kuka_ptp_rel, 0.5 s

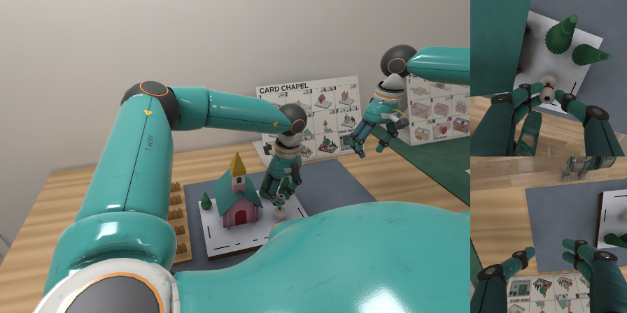R joints 92 87 -76 109 103 -87 -46, 426 -336 1022, 0 0 -100, 3 100 0, 42, tips 0 -30 145, 12 29 147, -12 29 147. L joints 109 22 -92 88 -78 73 9, 405 -76 925, -1 1 -100, 26 -97 -1, 15, tips 0 17 145, 12 -15 146, -12 -16 147. Torso joints 478. Base. Camera -69 156 1429, 80 -18 -58, -24 -97 -3

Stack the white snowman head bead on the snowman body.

R: GRIP(41.9)
L: PTP_REL {A1 -1.58, A2 -0.91, A3 -1.10, A4 -0.59, A5 -1.51, A6 -1.35, A7 0.14}
L: GRIP(0.4)
